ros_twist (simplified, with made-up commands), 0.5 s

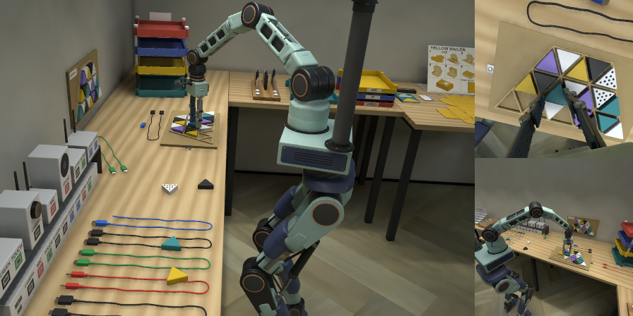R 523 -357 60, 0 0 -100, 69 -73 0, 47. Base. Camera -25 1461 788, 17 -89 -43, -97 -22 7

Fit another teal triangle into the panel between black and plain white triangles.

twist: {linear: {x: 0.000, y: 0.000, z: -0.007}, angular: {x: 0.00, y: 0.00, z: -0.01}}
gripper: {position: 0.042}
cmd_vel: {linear: {x: 0.000, y: 0.000}, angular: {z: 0.000}}
